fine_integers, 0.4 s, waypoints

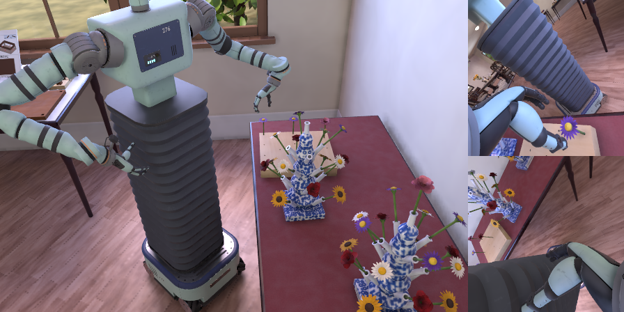R 122 -202 1001, -33 92 -22, 54 -1 -84, 81, tips 13 -10 103, 18 89 104, 3 90 105. L 117 464 900, 0 -1 -100, 13 99 -1, 63, tips 12 -1 105, 20 -77 105, 5 -76 105. Base. Camera 1135 -684 1781, -59 54 -60, 71 70 -6
12152,-20206,100076,-16288,-7631,-1358,8060,1264,-1037,10329,1780,8898,10428,341,8962,10528,11659,46428,90000,-2057,-31322,115,6251,1224,-129,10456,2024,-7650,10542,535,-7632,10546,0,0,0

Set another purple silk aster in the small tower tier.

12154,-20198,100078,-16276,-7615,-1349,8060,1258,-1031,10331,1785,8896,10429,337,8961,10529,11780,46413,85180,-2054,-31292,-70,5254,1236,-732,10458,2024,-7150,10542,535,-7132,10546,-5,-4,5
